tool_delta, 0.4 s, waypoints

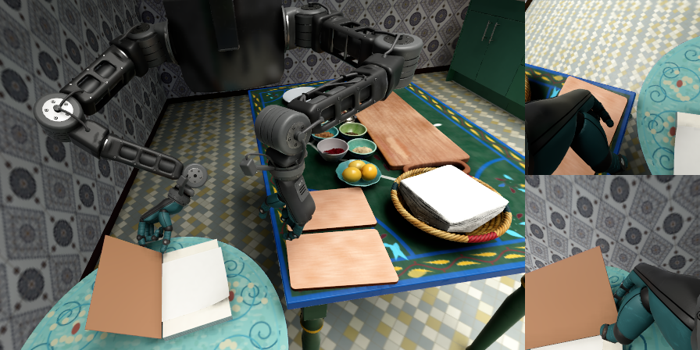R -342 584 463, 2 58 -81, -100 3 -1, 19, tips 15 23 124, 15 70 126, 6 43 74, -10 41 66. L -15 453 404, -47 85 26, -70 -53 48, 33, tips 15 -14 125, 15 -80 126, 6 -43 74, -10 -40 66. Camera 636, -6 62 79, 100 9 0

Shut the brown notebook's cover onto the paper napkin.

R511500492497498487500t500500500i500499500m500500500r500499500 L500499500500500500501t501499500m500500499r500500500
